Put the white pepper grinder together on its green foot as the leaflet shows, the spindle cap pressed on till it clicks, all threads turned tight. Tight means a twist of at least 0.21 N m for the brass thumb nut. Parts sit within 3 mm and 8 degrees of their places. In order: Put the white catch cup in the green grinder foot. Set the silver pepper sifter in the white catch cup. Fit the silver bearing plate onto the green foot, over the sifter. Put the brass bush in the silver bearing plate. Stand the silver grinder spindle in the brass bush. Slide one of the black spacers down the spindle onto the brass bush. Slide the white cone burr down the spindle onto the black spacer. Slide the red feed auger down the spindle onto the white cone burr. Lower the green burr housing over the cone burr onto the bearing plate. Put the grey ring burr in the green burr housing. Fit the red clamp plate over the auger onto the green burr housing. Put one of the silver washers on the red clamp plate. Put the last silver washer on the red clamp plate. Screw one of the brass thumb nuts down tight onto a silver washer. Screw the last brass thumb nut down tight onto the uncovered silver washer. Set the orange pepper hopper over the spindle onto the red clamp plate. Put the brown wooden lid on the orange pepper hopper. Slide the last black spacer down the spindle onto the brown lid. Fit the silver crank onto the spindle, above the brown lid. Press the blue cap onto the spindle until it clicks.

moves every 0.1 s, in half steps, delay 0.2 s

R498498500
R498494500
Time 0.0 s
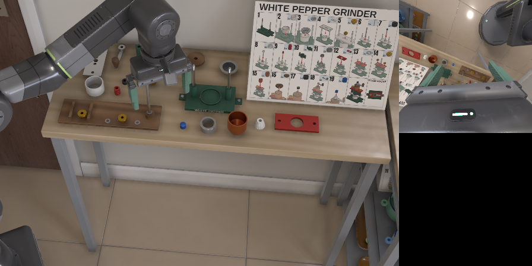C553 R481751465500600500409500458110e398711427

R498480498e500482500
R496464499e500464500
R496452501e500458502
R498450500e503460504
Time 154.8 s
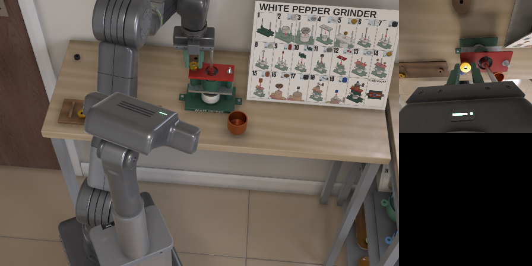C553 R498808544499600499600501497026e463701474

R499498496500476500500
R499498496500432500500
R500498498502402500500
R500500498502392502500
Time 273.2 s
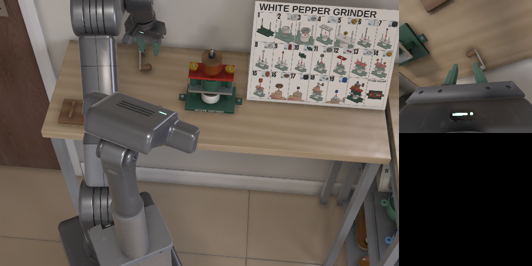C553 R464821570505599511408500540036e448709489

R498512502496536503500
R498514500496536503500
R496514501496536503500
R496512503498536502500
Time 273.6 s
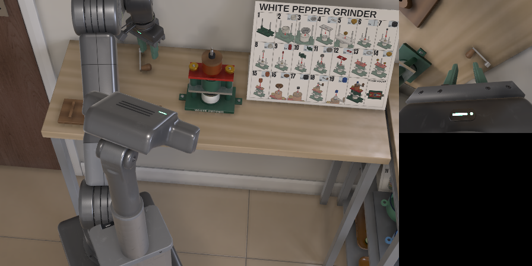C553 R464824571505600507424500565036e447712492

R496512503498536502500
R498512502499536504500
R498512502499536504500
R498512502499538504500
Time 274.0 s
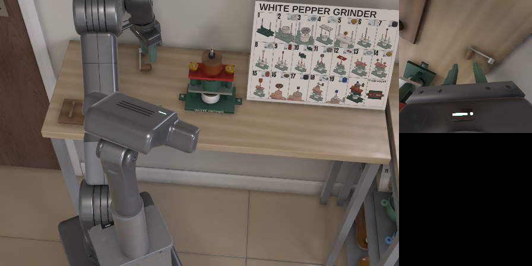C553 R463828572505600503445500583036e447715496

R496514503499536504500
R496514503499532504500
R498514502498530502500
R498514500500522502500
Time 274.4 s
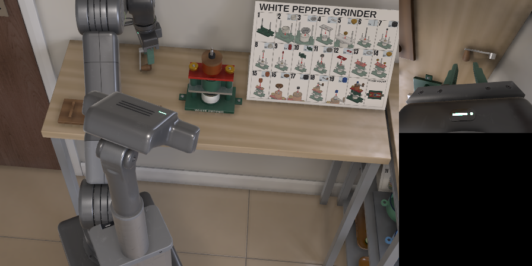C553 R463831573502600501471500596036e448718498

R498514498500512502500
R500508498500506500500
hold
hold
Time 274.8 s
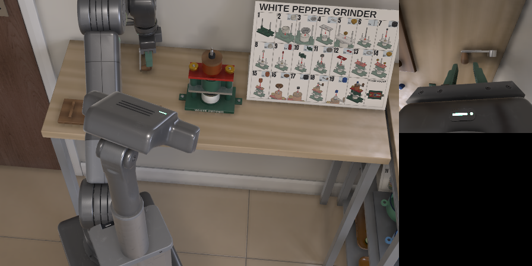C553 R463834573500600500487500599036e448720501

R495504495502502500500
R493512495502504502500
R493524495500504502500
R493534495500504500500
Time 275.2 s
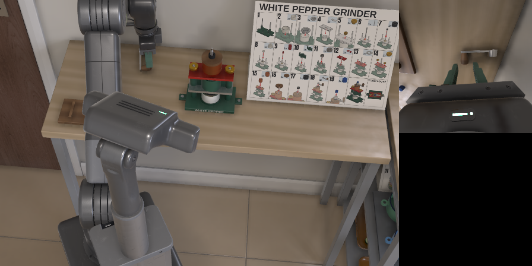C553 R463835574500600500489500599036e448720501

R495532497
R498522498
R500512498
hold
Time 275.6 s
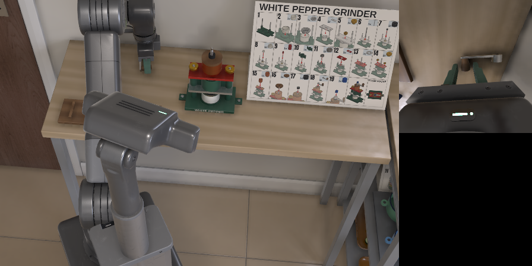C553 R461841573500600500492500600036e447723503

hold
R499498496500500500497
hold
R500498498
hold
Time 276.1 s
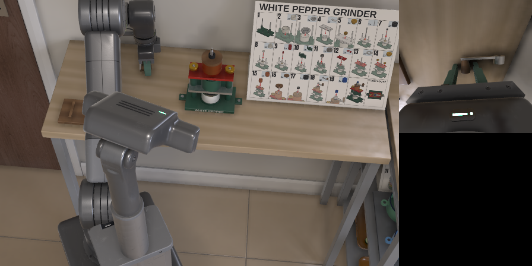C553 R461844573500600500492500600036e447724504

R500498498500500500497
hold
R500498498500500500497
hold
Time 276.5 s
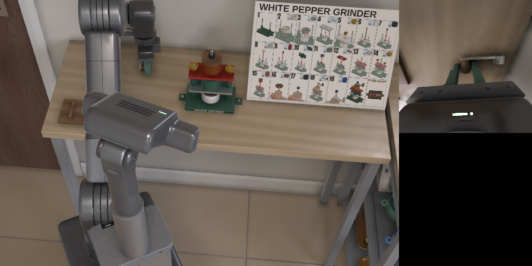C553 R461844573500600500492500600030e447724504

R500498498500500500497
hold
R498498498502500500497
hold
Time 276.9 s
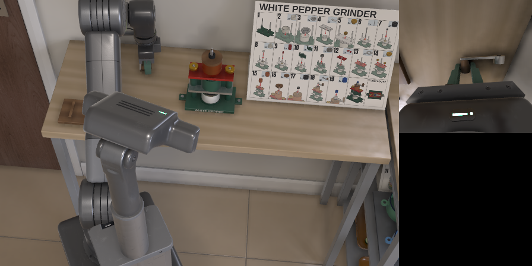C553 R461844573500600500492500600024e447724504

R499498496500500500497
hold
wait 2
R496492499
R491486497
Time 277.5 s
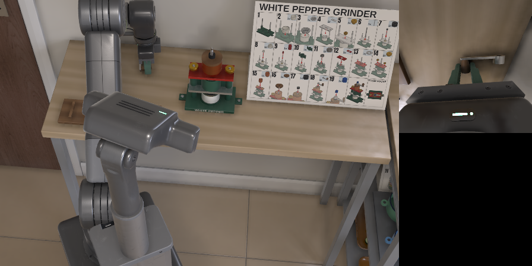C553 R461844573500600500492500600023e447724504

R488484498
R487488496
R487490496
R485490496
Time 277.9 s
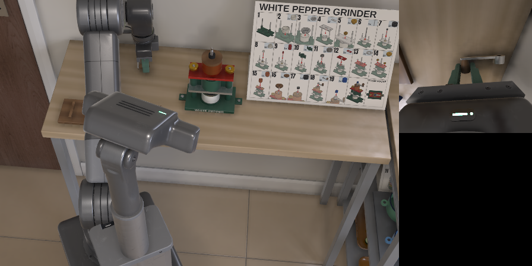C553 R460842573500600500492500600022e446723503

R485492496
R485496496
R485498496
R485498496
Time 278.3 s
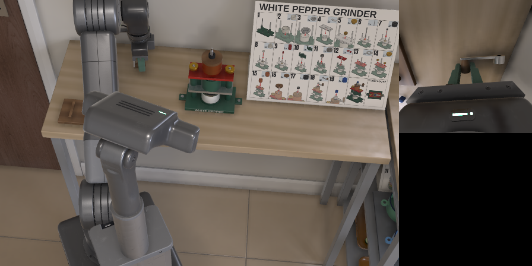C553 R456840572500600500492500600022e445722502

R490496498
hold
R500498498
hold
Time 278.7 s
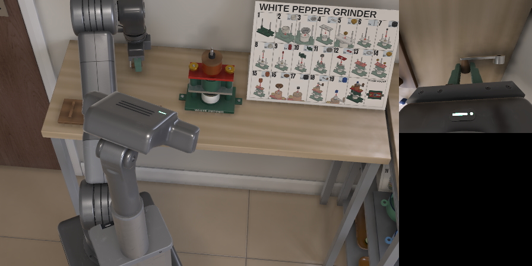C553 R454840572500600500492500600022e443722502

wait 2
R503496491502500486490
R506492487502500473490
R506490485503500469490
R508492485503500469500
